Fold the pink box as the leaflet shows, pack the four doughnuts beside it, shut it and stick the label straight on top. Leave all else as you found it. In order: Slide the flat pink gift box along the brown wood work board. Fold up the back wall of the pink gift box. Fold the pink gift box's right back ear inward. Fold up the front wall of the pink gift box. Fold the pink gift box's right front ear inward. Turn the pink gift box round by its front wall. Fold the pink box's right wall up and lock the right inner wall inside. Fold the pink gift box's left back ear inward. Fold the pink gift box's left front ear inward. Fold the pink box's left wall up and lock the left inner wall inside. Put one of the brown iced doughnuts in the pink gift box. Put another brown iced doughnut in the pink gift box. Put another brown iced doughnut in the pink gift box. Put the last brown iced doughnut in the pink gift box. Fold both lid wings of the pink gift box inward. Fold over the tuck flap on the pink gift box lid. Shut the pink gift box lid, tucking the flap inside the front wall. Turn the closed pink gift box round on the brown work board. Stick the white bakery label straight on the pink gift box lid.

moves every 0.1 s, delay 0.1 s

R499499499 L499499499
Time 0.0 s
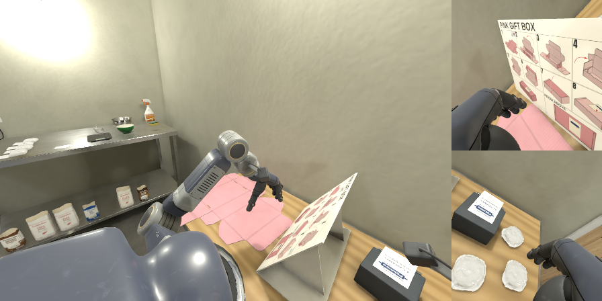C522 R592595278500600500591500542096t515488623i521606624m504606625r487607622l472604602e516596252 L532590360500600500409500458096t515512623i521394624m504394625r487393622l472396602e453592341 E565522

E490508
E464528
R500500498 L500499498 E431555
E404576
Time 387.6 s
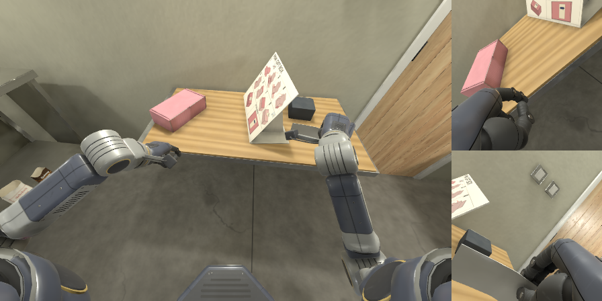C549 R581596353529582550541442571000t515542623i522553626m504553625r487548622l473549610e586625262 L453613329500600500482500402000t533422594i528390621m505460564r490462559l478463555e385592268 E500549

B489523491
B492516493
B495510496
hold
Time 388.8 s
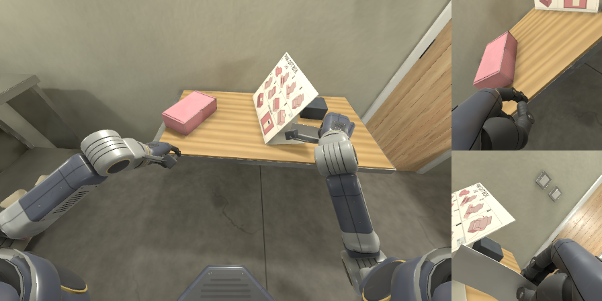C549 R581596353529582550541442571000t515542623i522553626m504553625r487548622l473549610e585625262 L453613329500600500482500402000t533422594i528390621m505460564r490462559l478463555e384592268 E500549

B539548499
B541551500
B542553500
Rm501495497 B543554500
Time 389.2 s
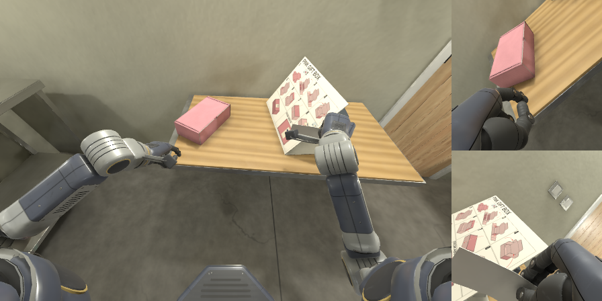C549 R581596353529582550541443571000t515542624i522552626m504553626r487548622l473549610e585625262 L453613329500600500482500402000t533422594i528390621m505460564r490462559l478463555e384592268 E500549

B544555500
B544554500
B542552500
B540550500
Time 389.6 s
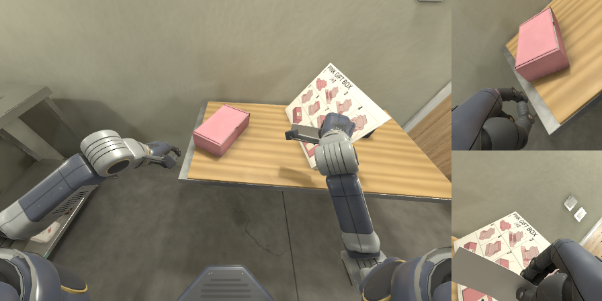C549 R581596353529582550541442571000t515542624i522552626m504553625r487548622l473549610e586625262 L453613329500600500482500402000t533422594i528390621m505460564r490462559l478463555e385592268 E500549

B537547500
B534543499
B531538500
B527532500
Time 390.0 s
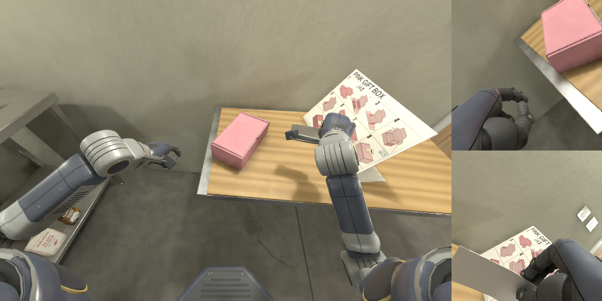C549 R581596353529582550541442571000t515542624i522552626m504553625r487548622l473549610e586625261 L453613329500600500482500402000t533422594i528390621m505460564r490462559l478463555e385592267 E500549

B522527500
B517521500
B511514500
B506507500
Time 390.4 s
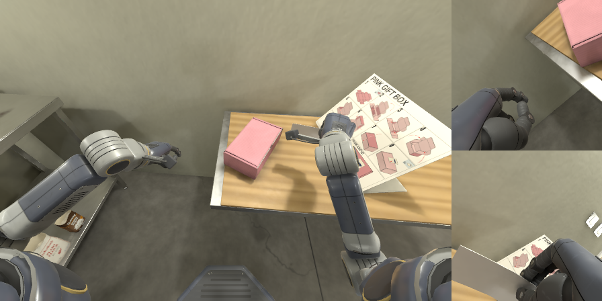C549 R581596352529582550541443571000t515542624i522552626m504553625r487548622l473549610e586625261 L453613329500600500482500402000t533422594i528390621m505460564r490462559l478463555e385592267 E500549

hold
hold
hold
hold
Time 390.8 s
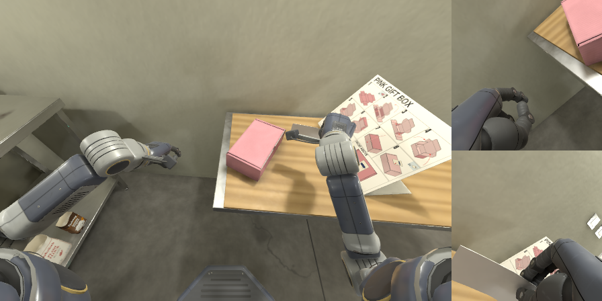C549 R581596353529582550541442571000t515542624i522552626m504553625r487548622l473549610e585625261 L453613329500600500482500402000t533422594i528390621m505460564r490462559l478463555e385592268 E500549

hold
hold
hold
hold
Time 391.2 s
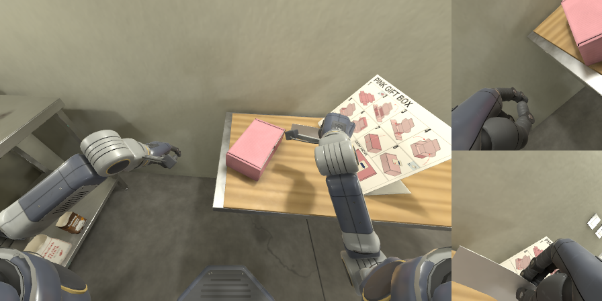C549 R581596353529582550541442571000t515542624i522552626m504553625r487548622l473549610e586625261 L453613329500600500482500402000t533422594i528390621m505460564r490462559l478463555e385592268 E500549

R489503504505501497500 L509498508501507499500
R475507509509502495500 L518497518502514499500
R463511515510502494500 L526496528502516499500
R457513518511501493500e485504507 L532495533502516498500
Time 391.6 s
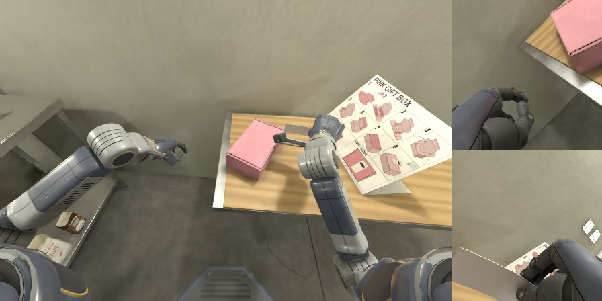C549 R574598356534576556539435565000t515542624i522552626m504553625r487548622l473549610e582627261 L458612335501600502469502405000t533422594i528390621m505460564r490462559l478463555e386592271 E500549

R454514519511501493500e489500513 L535494535502516498500
R454514518511502494500e489497520 L535494535502517498500
R455514518511502494500e488495525 L535494535503517498500
R457515518511501494500e488493527 L534494535503516498500
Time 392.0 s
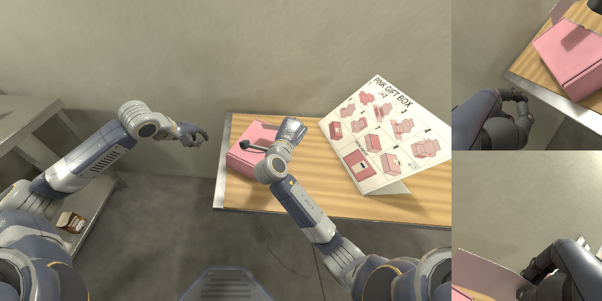C549 R554604365542562566533422553000t515542624i522552626m504553625r487548622l473549610e576627266 L473610350504600503446505416000t533422594i528390621m505460564r490462559l478463555e393588286 E500549

R469516513511501494500 L534494535503516498500
R482517506510502494500 L535494535502516498500
R493511501506501496500 L535494535503516498500
R499503500 L535494535503516498500
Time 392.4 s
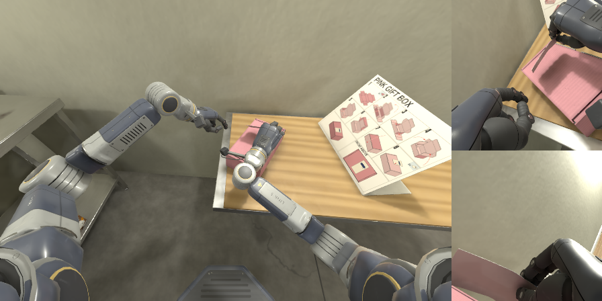C549 R543610370549548573526412540000t515542624i522552626m504553625r487548622l473549610e571626273 L489608366507600504428508431000t533422594i528390621m505460564r490462559l478463555e405584299 E500549

L534495535503516498500e540487526
L533496534502516498500
L525500526502516498500
L516505516503515498500
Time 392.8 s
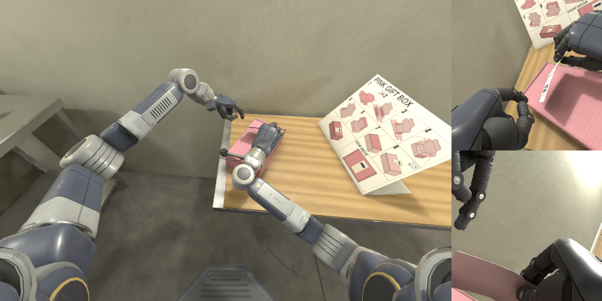C549 R543610370549547573526412539000t515542624i522552626m504553625r487548622l473549610e571626273 L503606381511599505414512451000t533422594i528390621m505460564r490462559l478463555e422579310 E500549

L507504507502510499500
L501501501
hold
hold
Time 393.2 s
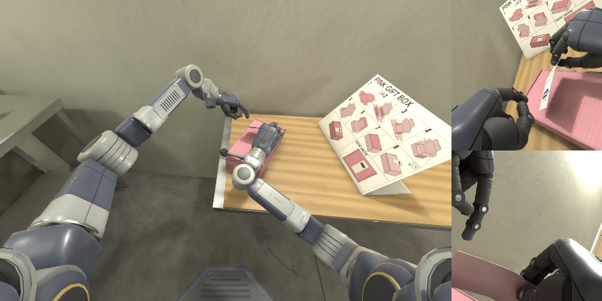C549 R543610370549547573526412539000t515542624i522552626m504553625r487548622l473549610e571626273 L506608384513599505408514462000t533422594i528390621m505460564r490462559l478463555e431578313 E500549

hold
hold
R500506499
R500512499500501500500
R500515499
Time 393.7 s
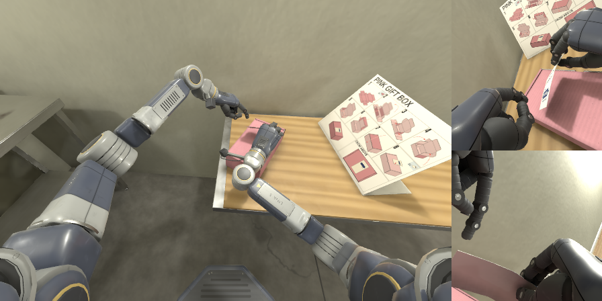C549 R543611370549547573526412539000t515542624i522552626m504553625r487548622l473549610e571626273 L506608384513599505409514462000t533422594i528390621m505460564r490462559l478463555e431578313 E500549

R500514499
R500514499
R500515499
R500515499
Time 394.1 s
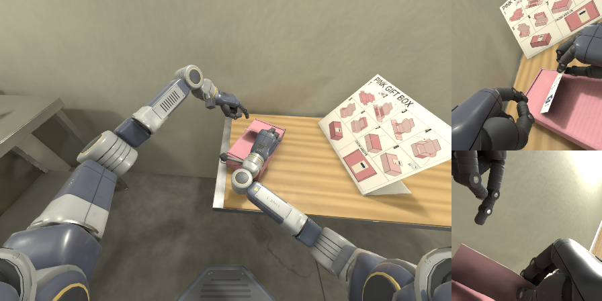C549 R543618370550547573526412539000t515542624i522552626m504553625r487548622l473549610e570627271 L506608384513599505409514462000t533422594i528390621m505460564r490462559l478463555e431578313 E500549

R500513499t502511496
R500507499
R500502499
hold
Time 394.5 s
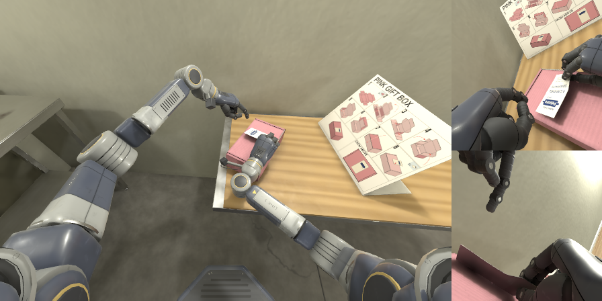C549 R543623370550547573526412539000t515542624i522552626m504553625r487548622l473549610e570627270 L506608384513599505409514462000t533422594i528390621m505460564r490462559l478463555e431578313 E500549

hold
hold
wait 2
R501499498
hold
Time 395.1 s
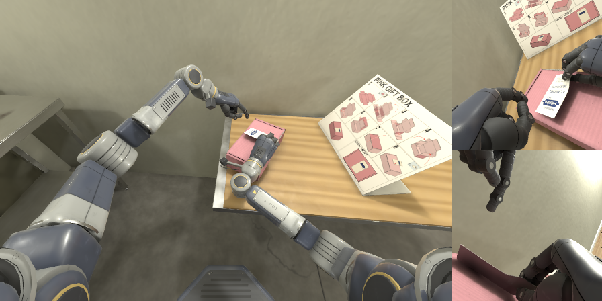C549 R543624370550547573526412539000t515542624i522552626m504553625r487548622l473549610e570627270 L506608384513599505409514462000t533422594i528390621m505460564r490462559l478463555e431578313 E500549

R500499499
hold
L502501498
L510513493
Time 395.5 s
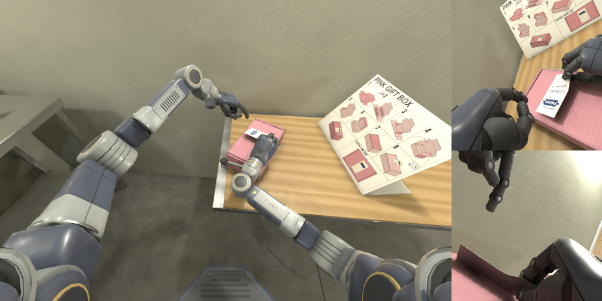C549 R543623370550547573526412539000t515542624i522552626m504553625r487548622l473549610e570628270 L506608384513599505409514462000t533422594i528390621m505460564r490462559l478463555e431578313 E500549

L519526487
L523533485
L522531486e506515496
L513524491
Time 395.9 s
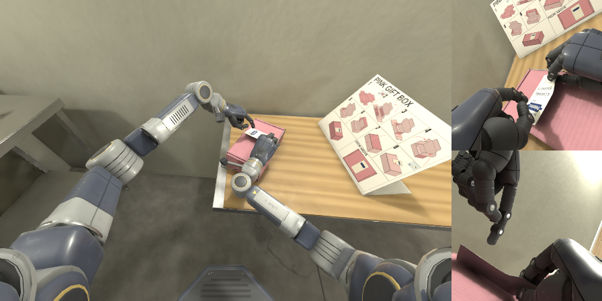C549 R543623370550547573526412539000t515542624i522552626m504553625r487548622l473549610e570627270 L514619379513599505409514462000t533422594i528390621m505460564r490462559l478463555e433584312 E500549

L504517496
L500514498
L500512499
L500511499
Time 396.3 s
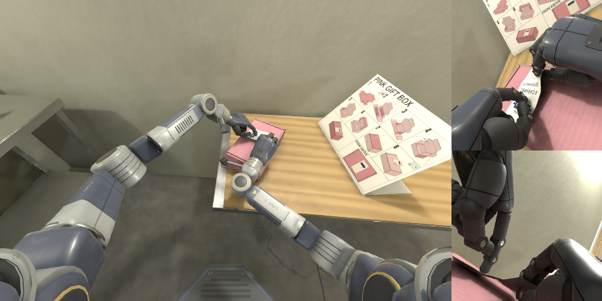C549 R543623370550547573526412539000t515542624i522552626m504553625r487548622l473549610e570627270 L516627378513599505409514462000t533422594i528390621m505460564r490462559l478463555e434588311 E500549

L499509499
L499508499
Li500503501
hold
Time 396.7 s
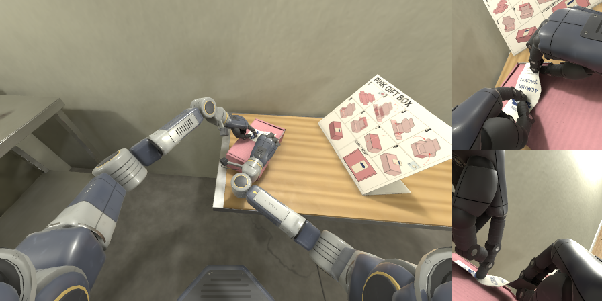C549 R543623370550547573526412539000t515542624i522552626m504554625r487548622l473549610e570628270 L516629378515599506409516462000t533422594i529387620m505460564r490462559l478463555e434590310 E500549

Li500505502
hold
hold
Rt502506498i499497498m500497499 Li499506502
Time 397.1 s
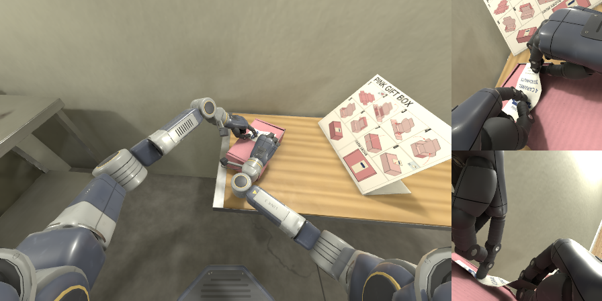C549 R543623370550547573526412539000t515541624i522552626m504554625r487548622l473549610e570628270 L516629379515599506409516462000t533422594i529387620m505460564r490462559l478463555e434590310 E500549

Rt501500500i500499500m500499500 Li499506503
Rt500499500i500502500m500502500r500502500l500502500 Li499507503
Rt500498500i500503501m500503500r500503500l500503500
Rt501497499i500505500m500504499r500505500l500504500
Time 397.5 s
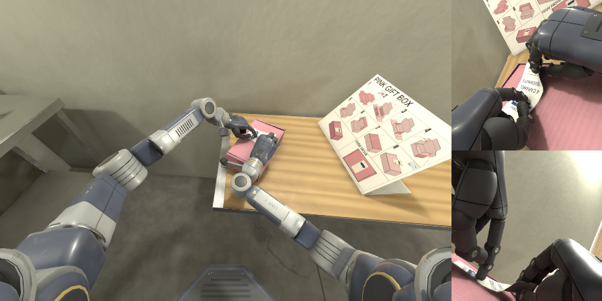C549 R543623370550547573526412539000t514539624i522552625m504555626r487549622l473550610e570627270 L516630378515599506409516462000t533422594i529388621m505460564r490462559l478463555e434590310 E500549

Rt501494500i500508500m500506500r500511500l499509500
Rt501493500m500504500r500511500l500511500
Rt500494500l500508500 Li499507502
Rt500496500l500505500
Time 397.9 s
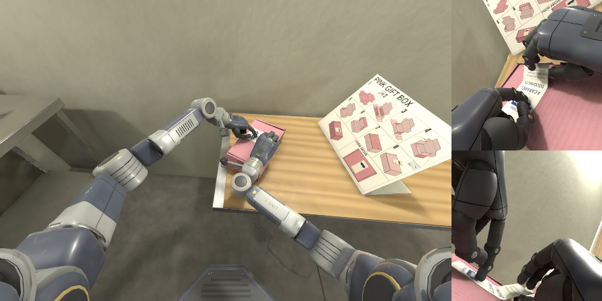C549 R543623370550547573526412539013t515533624i521560626m504561626r487560621l472561610e570627270 L516630378515599506409516462000t533422594i529389621m505460564r490462559l478463555e434590310 E500549

Rt500497500 Li499507502
R502499496
R507498491 Li499507503
R511498487e506503484
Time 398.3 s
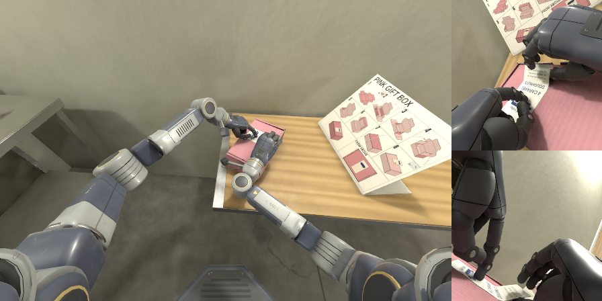C549 R544623370550547573526412539015t517531624i522561626m504561626r487562622l472564610e570628269 L516630378515599506409516462000t533422594i529389621m505460564r490462559l478463555e434590310 E500549

R514497485 Li498508503
R516498485t494501500
R516498486t492502500 Li496508503
R513498489t490503500 Li496508503
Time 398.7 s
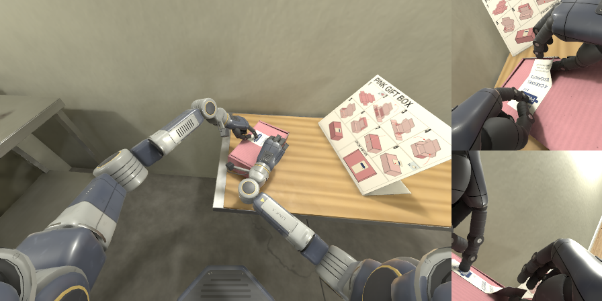C549 R549623364549547573526412539017t521528625i522561626m504561626r487562622l472564610e572630261 L517630378515599505409516463000t533422594i531389621m505460564r490462559l478463555e434590310 E500549

R509498494t489504499
R505498497t489505499 Li495509503
Rt491504499
Rt491504499
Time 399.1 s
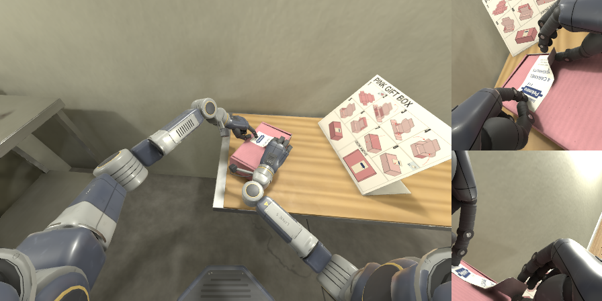C549 R551623363549547573526412539015t517531625i521561626m504561626r487562622l472564610e572631256 L517630378515599505409516463000t533422594i529389621m505460564r490462559l478463555e434590310 E500549

Rt491503498 Li496510503
hold
hold
R502499500 L500502499
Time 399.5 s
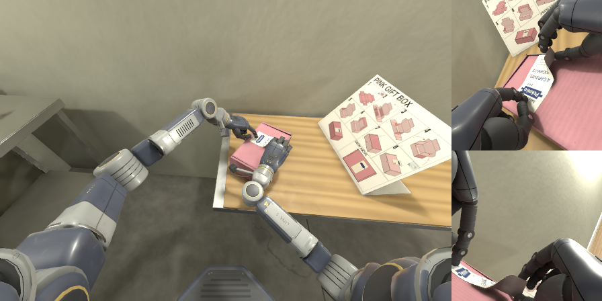C549 R550623363549547573526412539012t515534624i521561626m504561626r487562622l472564610e572631256 L517630378515599506409516463000t533422594i529390621m505460564r490462559l478463555e434590310 E500549

R501499501t493500499 L503500498
R501499501 L508501495
L512502492
Rt498500500 L514503489
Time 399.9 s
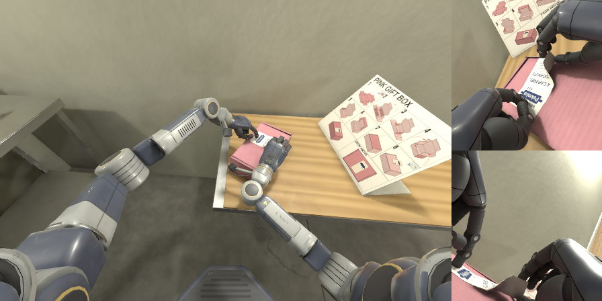C549 R550623363549547573526412539013t511533624i521561626m504561626r487562622l472564610e572631257 L519629377514599506409516462000t533422594i525396623m505460564r490462559l478463555e435590310 E500549

Rt499500500 L516504487
Rt501500500 L517504487
Rt501500500 L517504488i501502500
Rt501500500 L516504488i502501500e507497502
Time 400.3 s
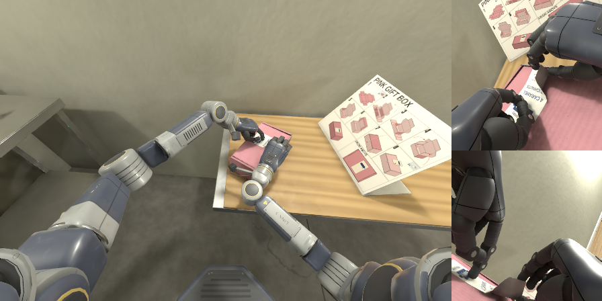C549 R550623363550547573526412539014t512532624i521561626m504561626r487562622l472564610e572631258 L526629373515599506409516462000t533422594i524396623m505460564r490462559l478463555e437590310 E500549

Rt501501500 L515504488i503499500e507496503
Rt501501500 L510504491i503498500
Rt502501500 L504505495i504498499
L500506498i504499499
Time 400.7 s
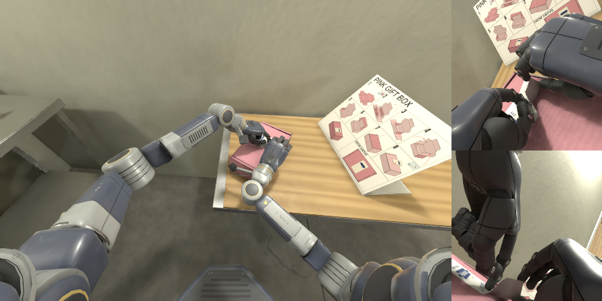C549 R550622363550547573527412539015t513531624i521561626m504561626r487562622l472564610e572631258 L531629370514599506409515462000t533422594i526394622m505460564r490462559l478463555e439590311 E500549

Rt502502500 L500507498
Li504501500
Li504502501
Rt503501501
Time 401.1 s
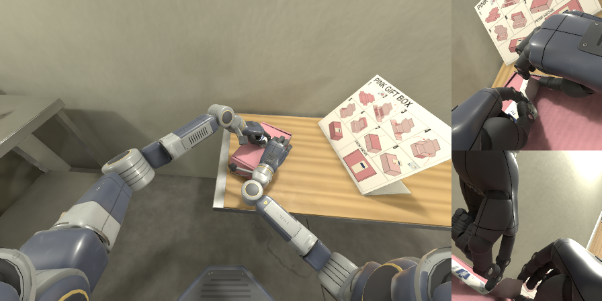C549 R551622363550547573526412539013t513532624i522561626m504561626r487562622l472564610e572631258 L531630370515599506409516461000t533422594i527392621m505460564r490462559l478463555e439590311 E500549

Li504502501
Rt503501500 Li504501501
L502506497
Rt503500500 L502507497i504500500
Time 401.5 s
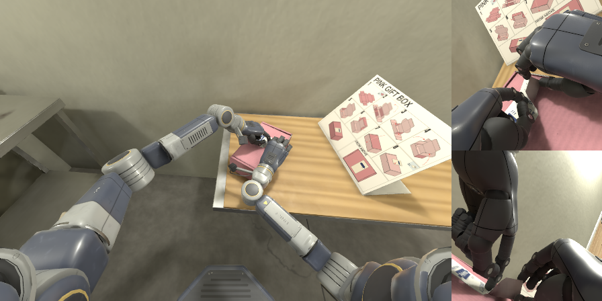C549 R551622363550547573526412539013t514533625i522561626m504561626r487562622l472564610e572631258 L531630370515599506409516461000t533422594i528392622m505460564r490462559l478463555e439590311 E500549

R502500498t503500500 Li504498500
R504500495
R505500494t502500500 Li504499500
R505499493
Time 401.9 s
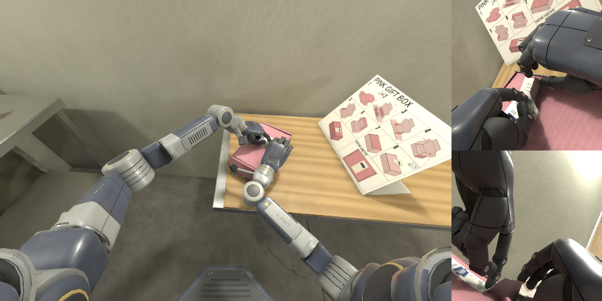C549 R551622362550547573526412539014t518532625i522561626m504561626r487562622l472564610e572631256 L531630370516599506409517461000t533422594i530388621m505460564r490462559l478463555e439591310 E500549

R505499493t498501499 Li502502500
R504498493t498501499
R505498492t496502499 Li500504502
R505499492t495503499 Li499505502
